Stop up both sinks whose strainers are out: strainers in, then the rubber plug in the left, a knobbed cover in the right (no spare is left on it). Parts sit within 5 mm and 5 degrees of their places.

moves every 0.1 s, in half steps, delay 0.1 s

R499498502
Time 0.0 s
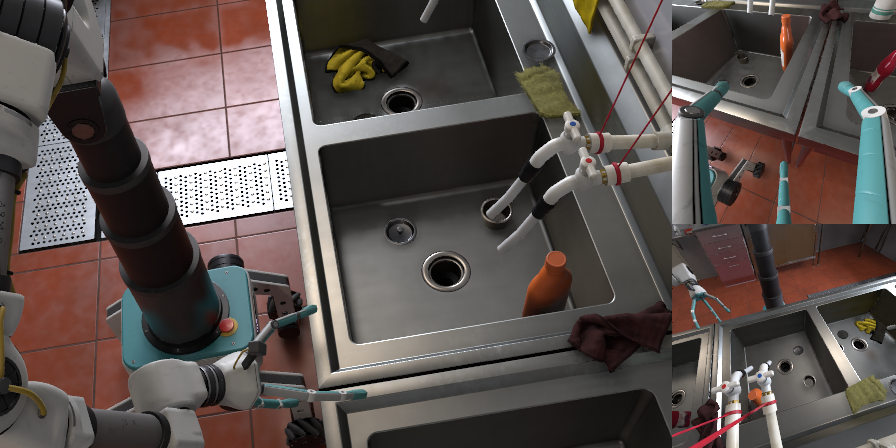C554 R471796395569561540513543411175t500404700i583548700m417548700e396672335

R501496503
R505494507503502499500
R511490513506506501500
R520484521512510500500e511506501
R528478527518514501500e517508503
R539474533522518501500e519510504
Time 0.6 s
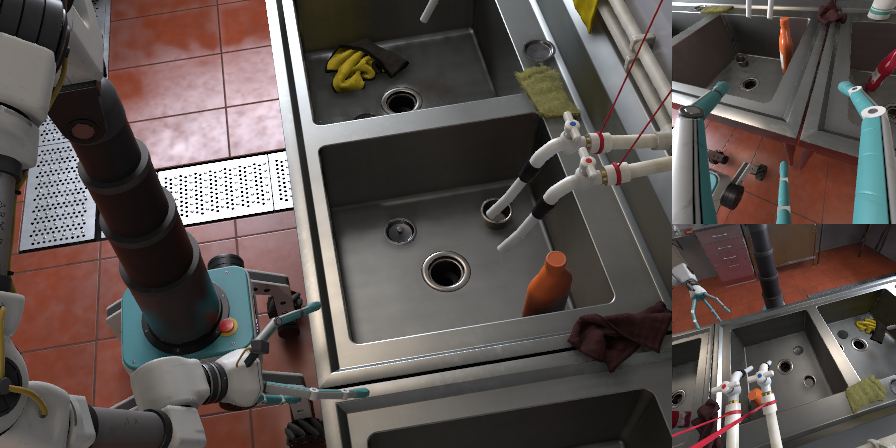C554 R473795396570560540511546412175t500404700i583548700m417548700e396673335

R546468540529522502500e519510504
R554462547532526504500e522514506
R563454552539530504500e524516507
R571450554543534506500e530518508
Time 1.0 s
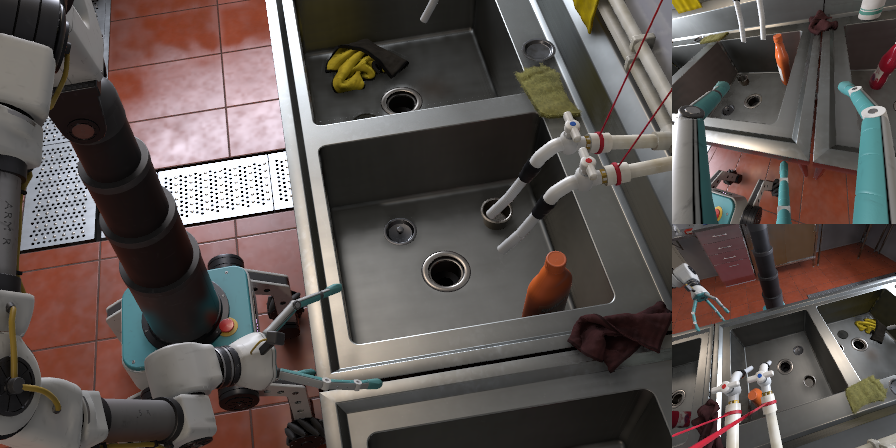C554 R480791402574555540500559419175t500404700i583548700m415550699e399675335

R580442557548538504500m508489505e531522511
R592436561555542504500m519482511e534526512
R600430563560548504500m528470518e535532515
R608424565567552503500m538456526e538538519
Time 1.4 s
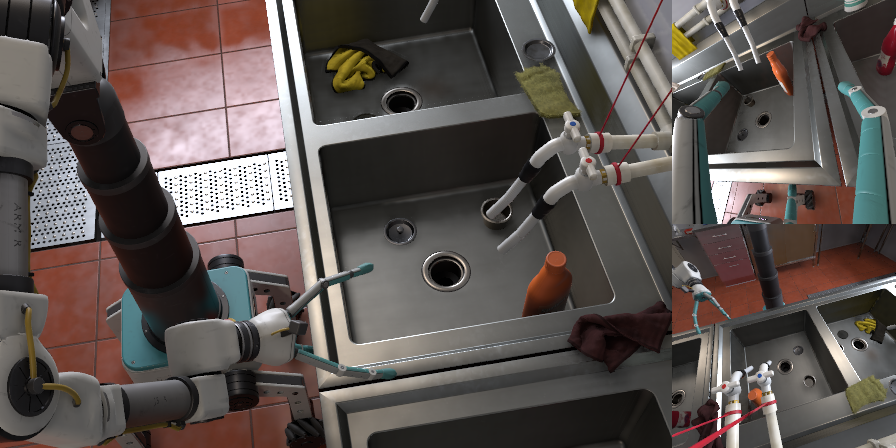C554 R489784409576552538481574435175t500404700i583548700m393583678e404676336

R617420566571558504500m547440534e540542523
R627418565574564503500m557424541e542550528
R603448558572564511500m524465513e541552530
R576454545569558516500m488508497e547530522
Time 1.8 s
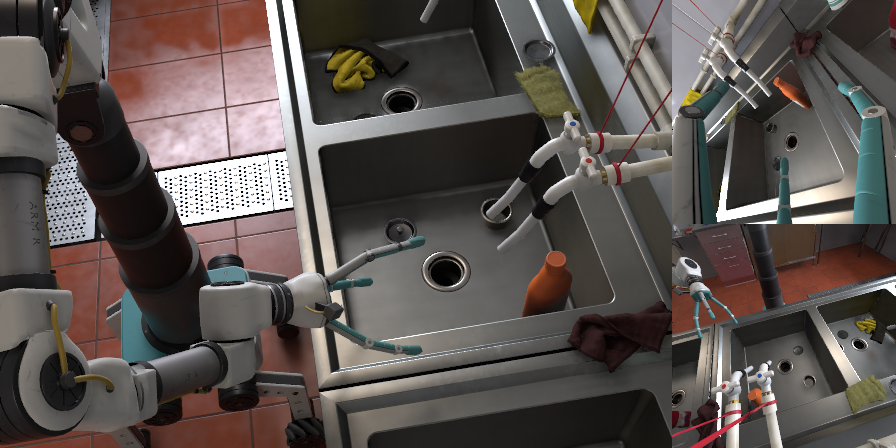C554 R509771419583545533461589477161t500404700i583548700m438529706e414681339

R563458535566552521500m479520494e552514518
R557466532563550526500m485516495e556504515
R551474531560548532500e558498515
R541480533556546534500m498503499e559492513
